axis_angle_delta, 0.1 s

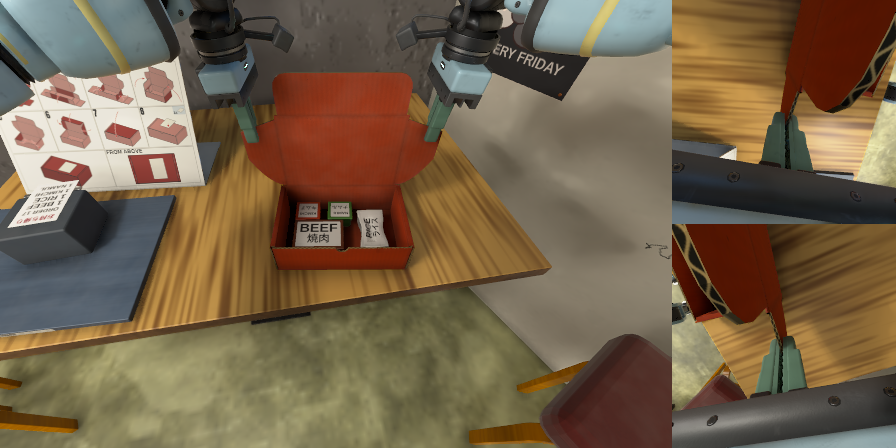R 652 -167 197, 0 10 -99, 100 1 0, 2. L 650 147 196, 0 -7 -100, -100 0 0, 2. Base. Head 0 50. Camera 226 0 456, 64 0 -77, 0 -100 0

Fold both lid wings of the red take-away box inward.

right position: -0.1 0.0 -0.1; rotation: 0.00 0.00 -1.00 1.0; gripper: 0.0
left position: -0.1 0.0 0.0; rotation: 0.00 0.00 1.00 1.0; gripper: 0.0
base: 0.0 0.0 0.0
